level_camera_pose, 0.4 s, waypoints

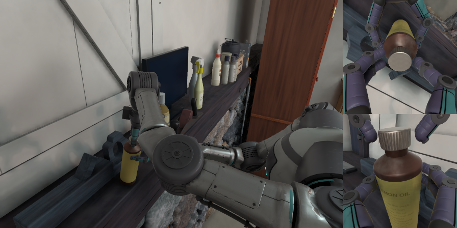R -106 373 555, -97 -11 -20, -17 -22 96, 43, tips 0 -28 96, 8 26 97, -8 26 97. L -100 326 545, -20 96 19, 3 20 -98, 32, tips 0 22 96, 8 -22 97, -8 -22 96. Camera 509, 0 42 91, 100 -1 0
R473593389403489480483478596043t500500500i500500500m500500500 L475582386480596519503520402032t500500500i500500500m500500500

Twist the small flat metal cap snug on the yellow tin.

R473594389403489480483478596028t500532487i500473491m500472491 L475582386480596519503520402020t500495500i500508500m500507500
